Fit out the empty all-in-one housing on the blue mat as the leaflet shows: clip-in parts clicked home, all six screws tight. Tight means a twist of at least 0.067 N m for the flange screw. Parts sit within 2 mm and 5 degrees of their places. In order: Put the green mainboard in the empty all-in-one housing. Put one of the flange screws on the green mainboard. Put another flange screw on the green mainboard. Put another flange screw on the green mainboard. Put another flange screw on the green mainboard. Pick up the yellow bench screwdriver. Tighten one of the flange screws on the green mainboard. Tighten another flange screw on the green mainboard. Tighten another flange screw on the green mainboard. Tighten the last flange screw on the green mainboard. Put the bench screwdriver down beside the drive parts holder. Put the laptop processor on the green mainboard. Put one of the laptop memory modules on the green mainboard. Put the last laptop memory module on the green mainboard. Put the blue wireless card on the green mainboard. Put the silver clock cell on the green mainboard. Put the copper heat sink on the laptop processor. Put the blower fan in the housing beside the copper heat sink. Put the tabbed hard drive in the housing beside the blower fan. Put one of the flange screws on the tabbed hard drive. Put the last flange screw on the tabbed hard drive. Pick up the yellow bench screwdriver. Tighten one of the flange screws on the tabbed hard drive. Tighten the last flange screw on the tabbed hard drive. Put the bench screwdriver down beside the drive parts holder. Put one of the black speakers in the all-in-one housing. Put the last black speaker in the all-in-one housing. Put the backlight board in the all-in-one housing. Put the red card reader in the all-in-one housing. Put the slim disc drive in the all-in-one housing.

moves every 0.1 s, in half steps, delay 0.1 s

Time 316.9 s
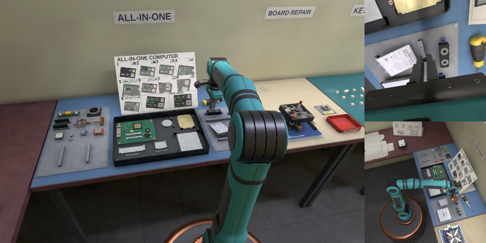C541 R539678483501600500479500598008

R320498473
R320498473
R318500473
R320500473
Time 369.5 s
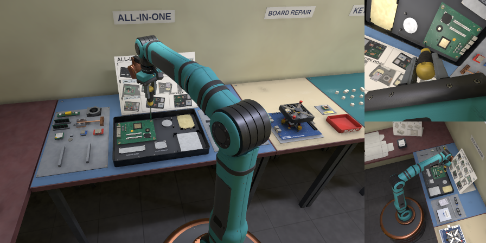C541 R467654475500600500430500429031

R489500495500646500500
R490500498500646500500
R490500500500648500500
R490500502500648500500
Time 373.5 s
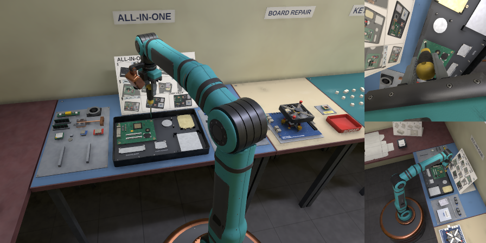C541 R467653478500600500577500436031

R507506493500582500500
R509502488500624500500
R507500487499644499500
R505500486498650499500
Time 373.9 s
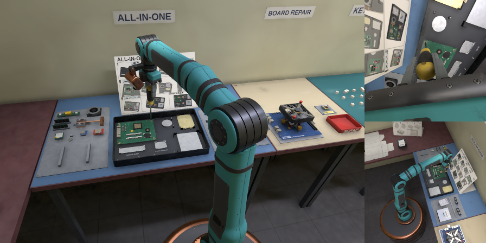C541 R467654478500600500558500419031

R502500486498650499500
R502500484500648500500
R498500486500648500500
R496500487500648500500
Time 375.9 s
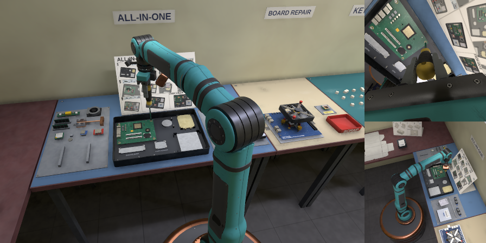C541 R463654477500600500528500596031

hold
hold
hold
hold
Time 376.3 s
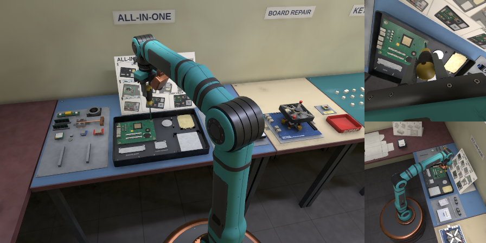C541 R463654478500600500562500578031

hold
R502492499500498500500
R500484497500486500500
R499484496500448500500
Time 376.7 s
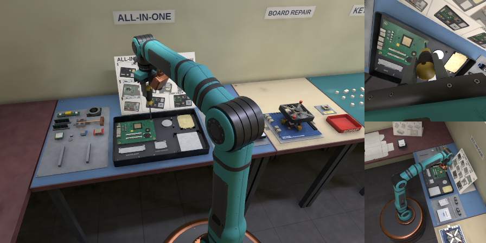C541 R463654478500600500562500578031

R498486491502406499500
R498494487500372500500
R499496485500358500500
R502496485500352500500
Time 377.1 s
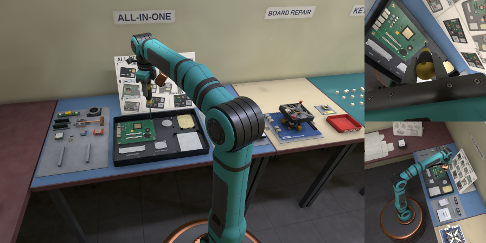C541 R463653477500600500518500598031

R503496486500350500500
R506496487502350500500
R506498487499358502500
R508504491501396503500
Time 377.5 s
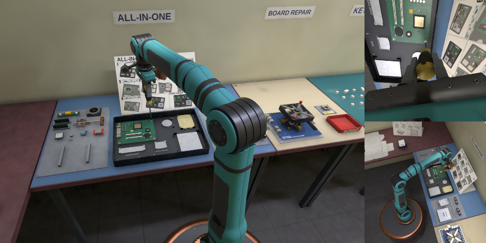C541 R463653475500600500441500581031

R505510494500444500500
R502510499500506500500
R498506501500556500500
R498500504500588500500
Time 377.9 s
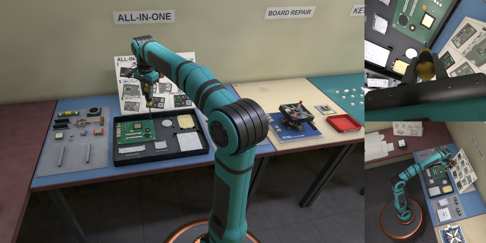C541 R463654475500600500421500562031

R498500507500602500500
R499500507500608500500
R500500507500606500500
R502500505500580500500
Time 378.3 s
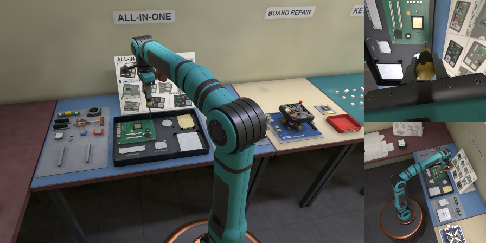C541 R463654476500600500463500593031

R501500503
hold
hold
hold
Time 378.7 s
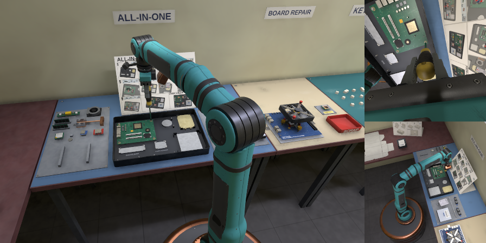C541 R463654477500600500488500599031

hold
R502498498500498500500
R502494496500492500500
R502490496500490500500
R502484496502490500500
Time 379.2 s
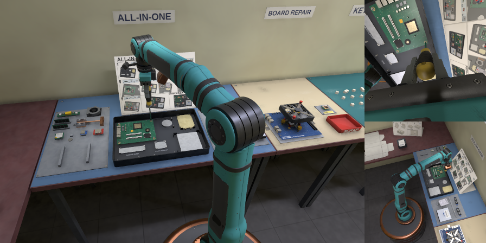C541 R463654477500600500487500599031

R503472496500490500500
R503462496500482500500
R504462490500456500500
R508468481500424500500
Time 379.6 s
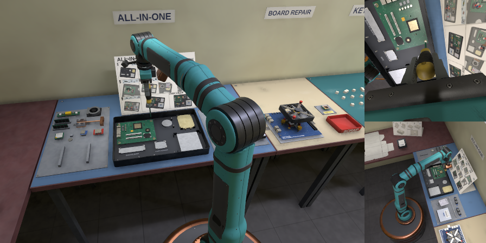C541 R463650476500600500479500598031

R511478472500392500500
R512484466499370502500
R513488464499358502500
R513490465500352500500
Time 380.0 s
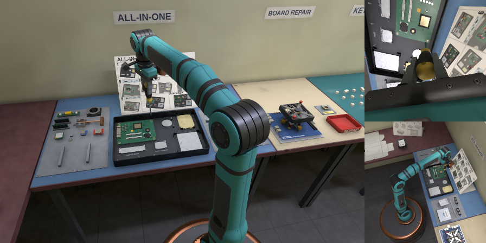C541 R464647472500600500430500571031

R513492466501350502500
R512494467501348502500
R511496468501348502500
R512496467500348500500
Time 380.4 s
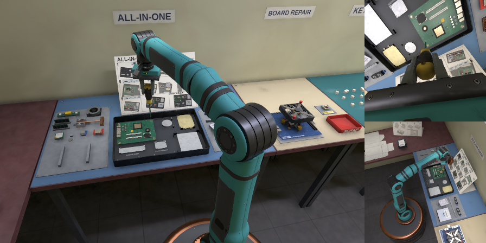C541 R466647467500600500400500497031

R510496467500348500500
R511496468500348500500
R512496468499348502500
R513496468499348501500
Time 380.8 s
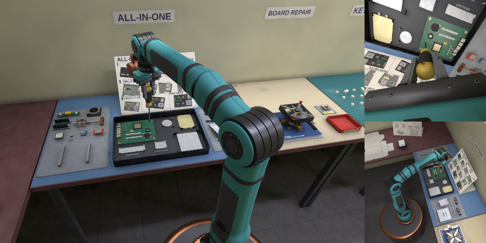C541 R467647462500600500434500424031

R513498469498348501500
R511498469500348500500
R512498469500348500500
R512498468500348500500
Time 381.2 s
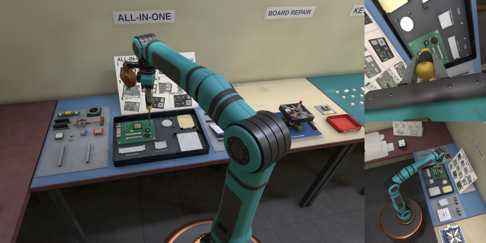C541 R469647458500600500511500401031

R511498468500348500500
R511500466500350500500
R512502467500354500500
R513502467500366500500
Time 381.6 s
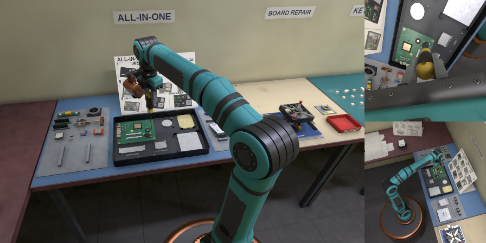C541 R470647453500600500581500441031

R510506471500382500500
R507508474500402500500
R506508478500422500500
R505508486500444500500
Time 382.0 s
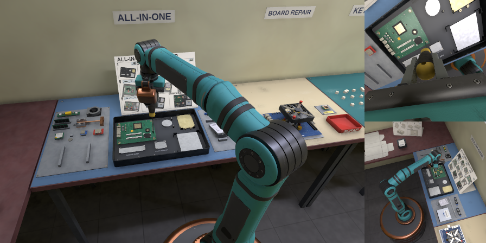C541 R471648449500600500600500500031

R504510492500462500500
hold
R503502496500490500500
hold
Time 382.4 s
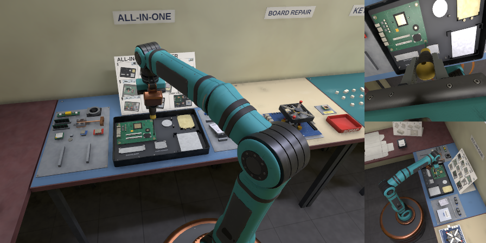C541 R472650447500600500598500521031

hold
hold
R500504498
R500512500500498500500
R500516500
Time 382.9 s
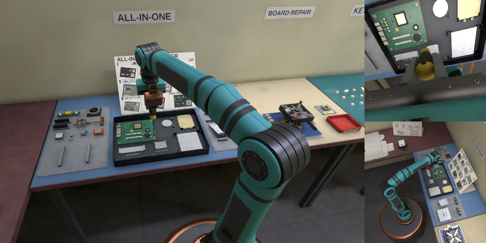C541 R472650447500600500598500522031

R502516498500506500500
R507512497500548500500
R511510496500594500500
R513506496500628500500
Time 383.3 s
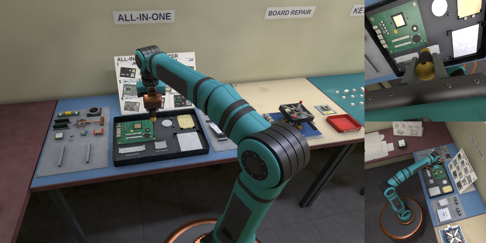C541 R472653447500600500599500511031

R514504494500642500500
R513502492500646498500
R511502490499648498500
R509502488499648498500
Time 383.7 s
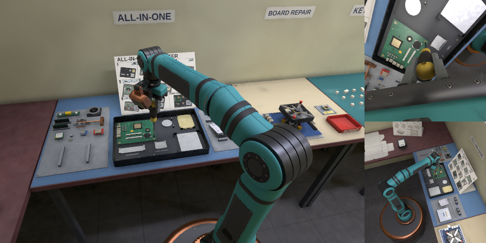C541 R474653447500600500580500440031

R506502486500650500500
R503502485500650500500
R501502483501650498500
R497502485500648498500
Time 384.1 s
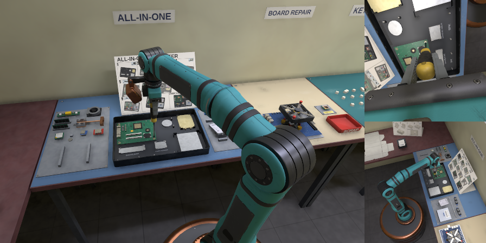C541 R475653445500600500511500401031

R496502486500648500500
R493502487500648500500
R493502488500650500500
R489502491500650500500
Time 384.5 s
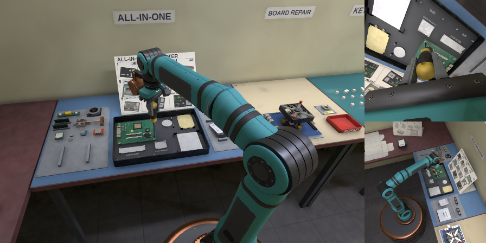C541 R474653443500600500436500423031

R490500493500650500500
R488500497500650500500
R487500499500648500500
R488500502500648500500
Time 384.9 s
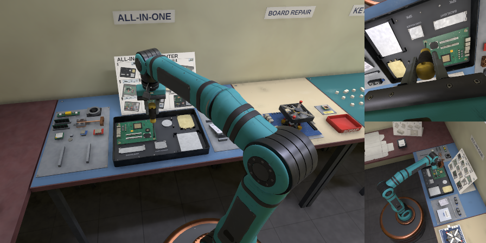C541 R472654442500600500400500494031

R490500504500648500500
R491500506502650500500
R493500508502650499500
R494500509502650499500
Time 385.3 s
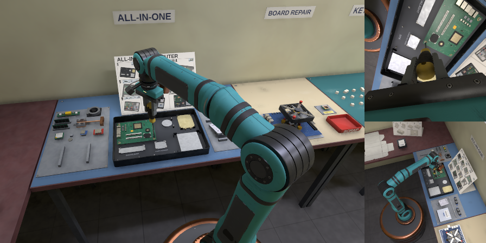C541 R470654443500600500427500568031

R498500511501648498500
R500500512501648498500
R503500511501650498500
R505500511500648498500
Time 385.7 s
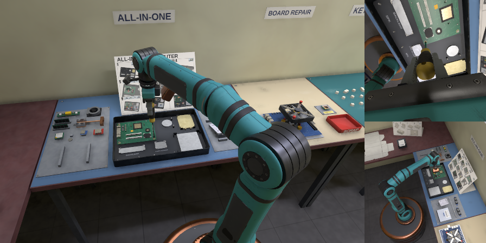C541 R470654445500600500499500600031

R507500507502612498500
R505500503502568499500
hold
hold
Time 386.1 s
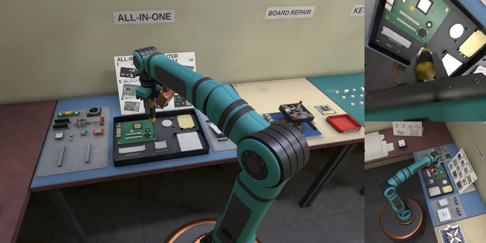C541 R470654446500600500554500584031

hold
hold
R502492499500494500500
R501484497500484500500
R499484496500446500500
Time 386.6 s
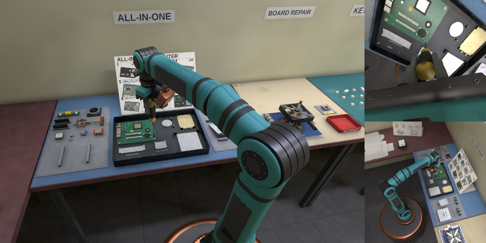C541 R470654446500600500556500583031

R499488491500404500500
R498496488500372500500
R499498486500356500500
R501498486500352500500
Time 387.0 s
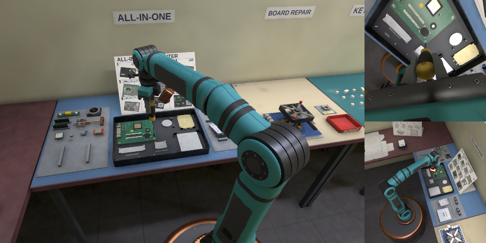C541 R470652446500600500519500598031

R504496484502350500500
R507496485502350500500
R508496486502348501500
R511496491500350500500
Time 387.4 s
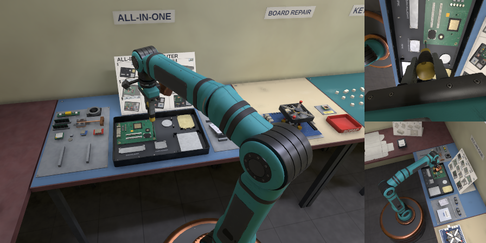C541 R470652444500600500442500581031

R512496492500352500500
R513498495498354501500
R513498495500354500500
R514498498500354502500
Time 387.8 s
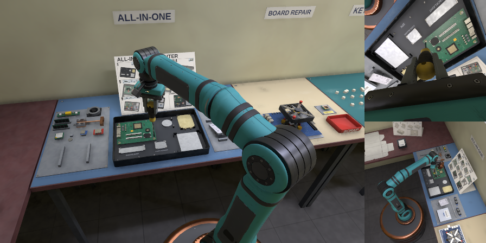C541 R471652442500600500401500514031

R514498501500354502500
R514496504500354500500
R513498506500354500500
R509498507500356500500
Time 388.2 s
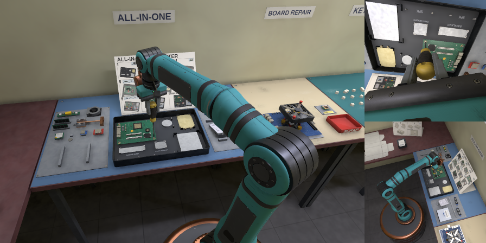C541 R473652443500600500421500439031

R508498509500356500500
R506496510500356500500
R504496511500354500500
R501496510500352500500
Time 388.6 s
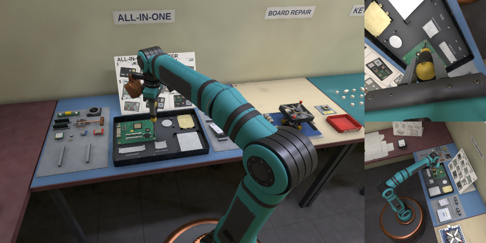C541 R474652444500600500487500401031

R497498510498350500500
R495498509500348500500
R494500508500368500500
R496506505500412500500
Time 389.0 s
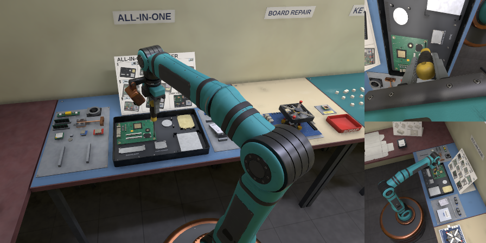C541 R474652446500600500563500423031

R500510500500476500500
R504508495500546500500
R508504490500600500500
R508500487500630500500
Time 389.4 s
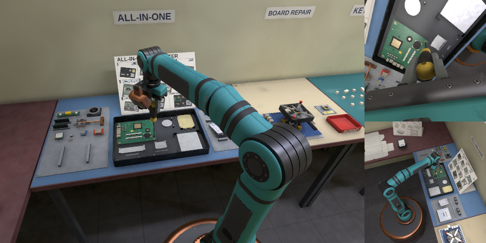C541 R474654447500600500582500443031

R506500486500642500500
R503500485500646500500
R502500486500646500500
R499500485500646500500
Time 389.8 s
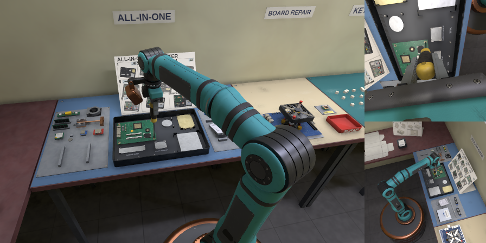C541 R475654445500600500524500403031

R497500486500646500500
R494500489500646500500
R492500490500646500500
R492500491500646500500
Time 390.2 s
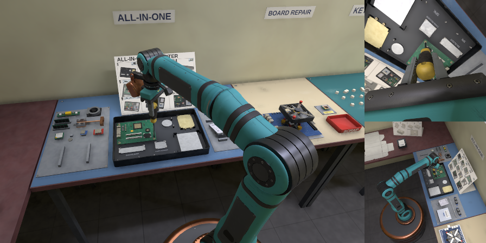C541 R474654443500600500447500415031

R490500493500646500500
R489500495500646500500
R489500500500648500500
R489500502500648500500
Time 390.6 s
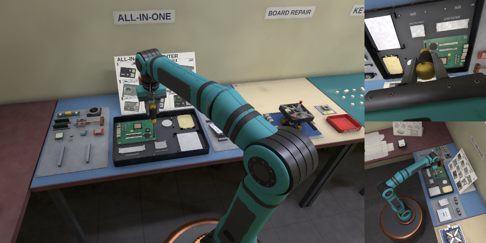C541 R472654442500600500402500478031

R490500504500650500500
R491500506500650498500
R492500507499652498500
R494500509502652499500
